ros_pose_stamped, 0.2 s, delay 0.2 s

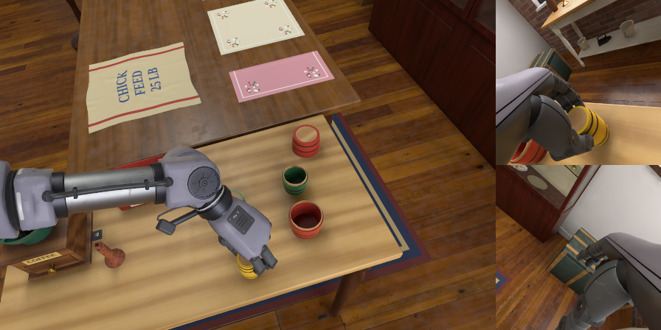R 623 -10 216, 0 0 -100, 100 0 0, 96, tips 15 -12 123, 26 105 124, 5 106 125, -16 106 122, -40 102 103. L 183 164 65, -1 -2 -100, -57 82 -1, 36, tips 15 -22 124, 23 -73 125, 5 -72 124, -12 -43 56, -28 -40 51. Base. Camera 172 -55 664, 12 57 -81, 93 -34 -11
right_pose: {position: {x: 0.6229, y: -0.0100, z: 0.2160}, orientation: {x: 0.707, y: 0.707, z: 0.000, w: 0.000}}
right_gripper: {position: 0.0960}
right_thumb: {thumb_x: 0.0150, thumb_y: -0.0121, thumb_z: 0.1231}
right_index: {index_x: 0.0259, index_y: 0.1054, index_z: 0.1244}
right_middle: {middle_x: 0.0050, middle_y: 0.1063, middle_z: 0.1253}
right_ring: {ring_x: -0.0161, ring_y: 0.1062, ring_z: 0.1217}
right_little: {little_x: -0.0397, little_y: 0.1020, little_z: 0.1032}
left_pose: {position: {x: 0.1833, y: 0.1640, z: 0.0655}, orientation: {x: 0.301, y: -0.953, z: 0.008, w: 0.005}}
left_gripper: {position: 0.0356}
left_thumb: {thumb_x: 0.0149, thumb_y: -0.0217, thumb_z: 0.1240}
left_index: {index_x: 0.0228, index_y: -0.0728, index_z: 0.1254}
left_middle: {middle_x: 0.0050, middle_y: -0.0716, middle_z: 0.1243}
left_ring: {ring_x: -0.0118, ring_y: -0.0429, ring_z: 0.0556}
left_little: {little_x: -0.0277, little_y: -0.0400, little_z: 0.0508}
base: {forward: 0.0000, left: 0.0000, turn_left: 0.000}

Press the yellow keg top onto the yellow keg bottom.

right_pose: {position: {x: 0.6228, y: -0.0096, z: 0.2165}, orientation: {x: 0.707, y: 0.707, z: 0.000, w: 0.000}}
left_pose: {position: {x: 0.2195, y: 0.1954, z: 0.1100}, orientation: {x: 0.315, y: -0.949, z: 0.005, w: 0.002}}
left_gripper: {position: 0.0207}
left_thumb: {thumb_x: 0.0178, thumb_y: -0.0524, thumb_z: 0.1149}
left_index: {index_x: 0.0219, index_y: -0.0559, index_z: 0.1214}
left_middle: {middle_x: 0.0050, middle_y: -0.0580, middle_z: 0.1206}
left_ring: {ring_x: -0.0116, ring_y: -0.0422, ring_z: 0.0563}
left_little: {little_x: -0.0275, little_y: -0.0401, little_z: 0.0508}
